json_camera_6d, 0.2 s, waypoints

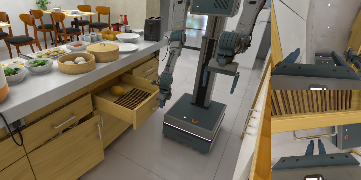R 180 101 1264, -1 78 63, 58 -51 64, 14. L 373 -14 867, 0 88 48, -83 -27 49, 110. Camera 1283, 1 -88 -48
{"right": {"position": [0.180, 0.101, 1.264], "rotation": [-0.816, -0.368, 0.446, 0.578, -0.509, 0.637], "gripper": 0.014}, "left": {"position": [0.373, -0.014, 0.867], "rotation": [-0.565, 0.394, -0.725, -0.825, -0.274, 0.494], "gripper": 0.110}}

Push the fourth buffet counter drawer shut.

{"right": {"position": [0.171, 0.108, 1.284], "rotation": [-0.814, -0.382, 0.438, 0.581, -0.504, 0.639], "gripper": 0.014}, "left": {"position": [0.373, -0.014, 0.867], "rotation": [-0.565, 0.393, -0.725, -0.825, -0.274, 0.494], "gripper": 0.110}}
